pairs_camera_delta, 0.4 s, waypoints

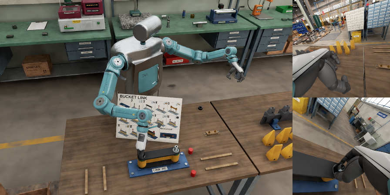R -23 316 1192, -2 79 62, -25 60 -76, 15, tips 14 25 124, 16 65 125, 7 45 62. L 630 -117 1546, -29 92 26, -77 -39 51, 28, tips 16 -17 107, 16 -77 107, 7 -43 74. Base. Camera 1118, 2 -79 -62

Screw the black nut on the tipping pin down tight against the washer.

R: position x=+1 y=-1 z=+1 rotation rx=+0.1 ry=+0.8 rz=+0.5 grip=-15 thumb thumb_x=+3 thumb_y=+6 thumb_z=-1 index index_x=+0 index_y=-6 index_z=-1 middle middle_x=+0 middle_y=+0 middle_z=+0 | L: position x=+0 y=+0 z=+0 grip=+1 thumb thumb_x=+0 thumb_y=+0 thumb_z=+0 index index_x=+0 index_y=+0 index_z=+0 middle middle_x=+0 middle_y=+0 middle_z=+0 | base forward=+0 left=+0 turn_left=+0.0
